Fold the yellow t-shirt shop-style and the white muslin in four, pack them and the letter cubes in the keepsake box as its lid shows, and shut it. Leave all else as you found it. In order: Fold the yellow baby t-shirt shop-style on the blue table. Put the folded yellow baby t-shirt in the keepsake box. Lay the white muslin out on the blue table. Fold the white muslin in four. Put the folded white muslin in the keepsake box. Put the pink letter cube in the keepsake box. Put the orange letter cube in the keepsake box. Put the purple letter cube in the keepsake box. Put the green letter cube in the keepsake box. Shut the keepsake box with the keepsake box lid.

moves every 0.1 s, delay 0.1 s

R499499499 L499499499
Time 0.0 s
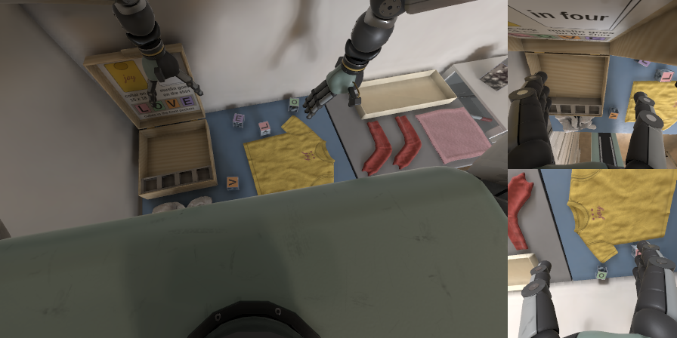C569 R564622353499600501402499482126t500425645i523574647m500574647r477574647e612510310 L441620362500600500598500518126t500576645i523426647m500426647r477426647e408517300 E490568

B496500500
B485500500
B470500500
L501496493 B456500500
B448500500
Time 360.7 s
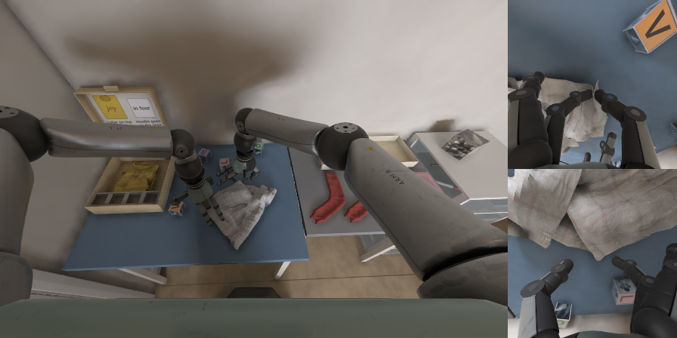C553 R492666365489599504401490487059t500461645i523602629m500538646r477603629e552571317 L458663333500600500440500580000t500512644i523422645m500494645r477411640e400554306 E500552

R503499496499514506500
R504500496499513505500
R504500496499513505500
R503499497499514506500
R503499497499514506500
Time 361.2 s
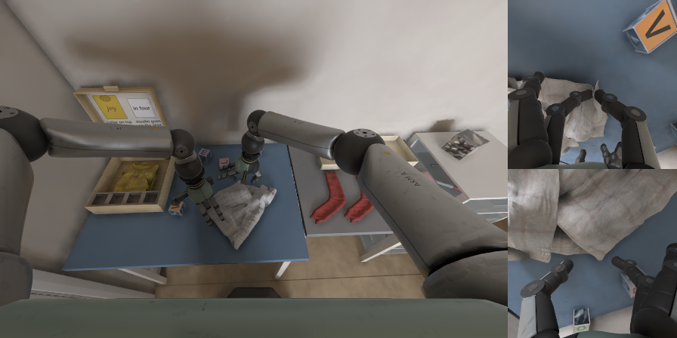C553 R493666364480598505403480514059t500461645i523602629m500538646r477603629e563576316 L458663333500600500440500580000t500512644i523422645m500494645r477411640e400554306 E500552

R503501497499509504500
R502502497499505502500
R501506497500502501500
R501509498500501501500
R502511498
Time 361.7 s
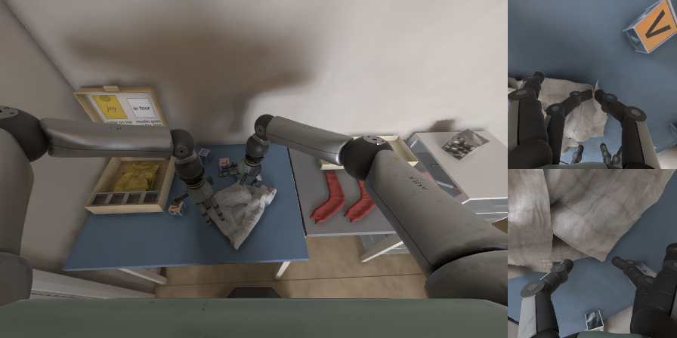C553 R493669363477597506406476524059t500461645i523602629m500538646r477603629e566579315 L458663333500600500440500580000t500512644i523422645m500494645r477411640e400554306 E500552

R501512497
R501508497
hold
hold
hold
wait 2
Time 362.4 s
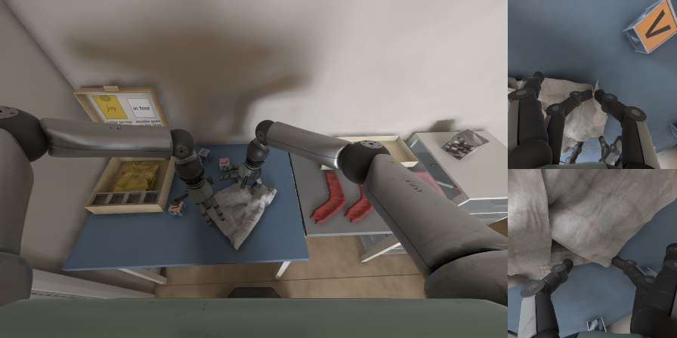C553 R494673363476597506406476524059t500461645i523602629m500538646r477603629e566581315 L458663333500600500440500580000t500512644i523422645m500494645r477411640e400554306 E500552

R501498500
hold
R500499499
hold
hold
hold
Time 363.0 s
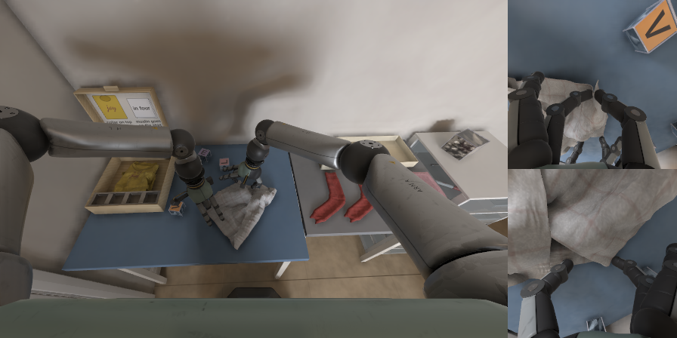C553 R493673363476597506406476524059t500461645i523602629m500538646r477603629e566581315 L458663333500600500440500580000t500512644i523422645m500494645r477411640e400554306 E500552

R501501499
R501502499
R501503498
R501503498
hold
Rt500499500
